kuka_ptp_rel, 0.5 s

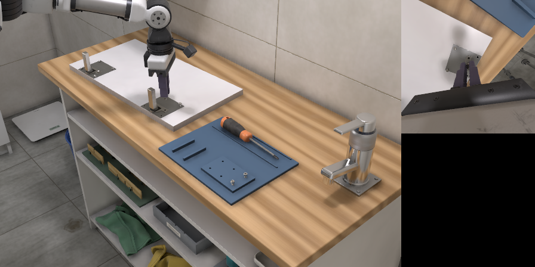R joints -61 108 109 80 69 75 -163, 788 233 82, 0 0 -100, -51 -86 0, 8. Torso joints 609. Camera 481 -944 778, 27 78 -57, 94 -35 -4

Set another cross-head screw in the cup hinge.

PTP_REL {A1 0.81, A2 -1.14, A3 2.87, A4 -0.09, A5 0.08, A6 -2.83, A7 -0.08}
GRIP(0.0)
SET_torso({t1 1.0})
